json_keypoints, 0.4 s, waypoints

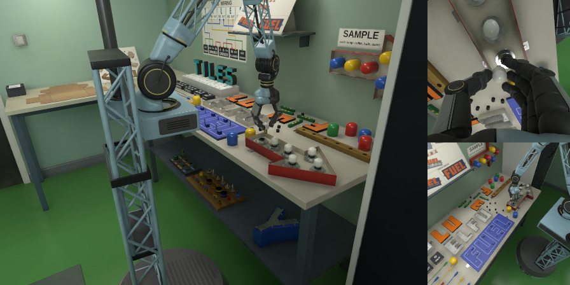R 563 47 119, 1 0 -100, -94 33 -1, 28, tips 0 -25 176, 30 20 177, 0 26 179, -30 19 177. Camera -162 -1074 630, 34 84 -42, 92 -39 -4
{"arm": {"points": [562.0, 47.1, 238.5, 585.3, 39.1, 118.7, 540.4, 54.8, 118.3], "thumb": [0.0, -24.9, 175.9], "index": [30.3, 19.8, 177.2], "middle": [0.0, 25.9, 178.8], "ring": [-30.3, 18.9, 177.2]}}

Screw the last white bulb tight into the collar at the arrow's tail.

{"arm": {"points": [540.8, 45.0, 232.4, 557.1, 43.4, 112.4, 524.6, 46.6, 112.4], "thumb": [0.0, -18.6, 174.4], "index": [30.3, 18.9, 177.1], "middle": [0.0, 18.1, 176.6], "ring": [-30.3, 18.0, 177.1]}}
